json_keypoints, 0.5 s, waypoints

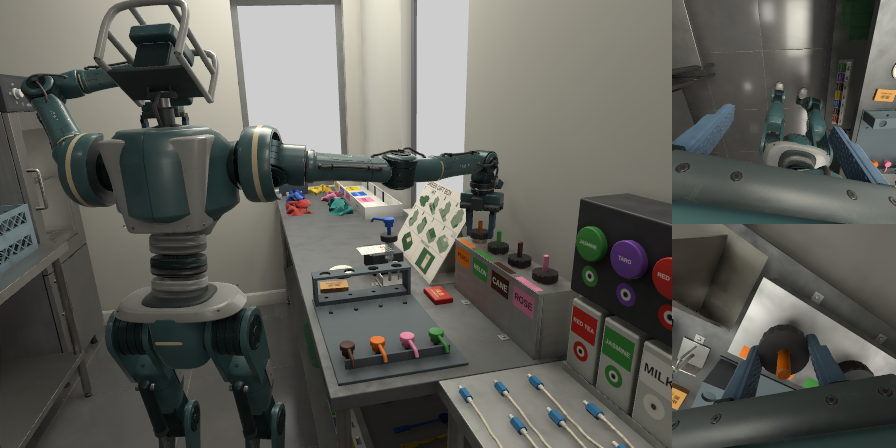R 277 -777 193, 0 1 -100, -52 -86 -1, 51. L 322 144 487, 0 0 -100, 0 -100 0, 110. Base. Camera -968 -473 595, 96 9 -28, 8 -100 -5
{"right": {"points": [276.4, -777.9, 313.3, 295.1, -746.8, 193.6, 258.7, -807.5, 193.1]}, "left": {"points": [322.0, 144.3, 607.4, 321.9, 79.3, 487.4, 321.9, 209.3, 487.4]}, "base": [0.0, 0.0, 0.000]}

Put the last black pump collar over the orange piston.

{"right": {"points": [276.4, -778.6, 313.3, 298.4, -742.1, 193.6, 255.2, -813.9, 193.1]}, "left": {"points": [321.9, 144.1, 607.4, 321.9, 79.1, 487.4, 321.9, 209.1, 487.4]}}
